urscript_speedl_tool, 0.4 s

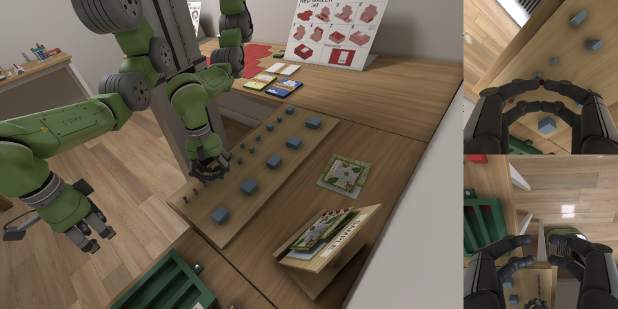R -367 402 242, 2 100 3, -71 0 70, 22, tips 18 -19 131, 18 19 130, -18 19 131, -18 -19 130. L -140 469 431, 0 100 -7, 100 0 1, 4, tips 19 11 131, 18 -9 131, -18 -6 129, -18 6 129. Base. Camera 1312, -12 67 73, 98 18 0

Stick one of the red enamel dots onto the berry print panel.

speedl(in_tool([0.000, 0.000, 0.000, 0.00, 0.00, 0.00]), a=5) # right
rq_move(211) # right
set_thumb([0.000, 0.000, 0.000]) # right
set_index([0.000, 0.000, 0.000]) # right
set_middle([0.000, 0.000, 0.000]) # right
set_ring([0.000, 0.000, 0.000]) # right
speedl(in_tool([-0.011, 0.193, -0.010, -0.01, 0.00, -0.05]), a=5) # left
rq_move(254) # left
set_thumb([0.000, 0.000, 0.000]) # left
set_index([0.000, 0.000, 0.000]) # left
set_middle([0.000, 0.000, 0.000]) # left
set_ring([0.000, 0.000, 0.000]) # left
set_base([0.000, 0.000, 0.000])
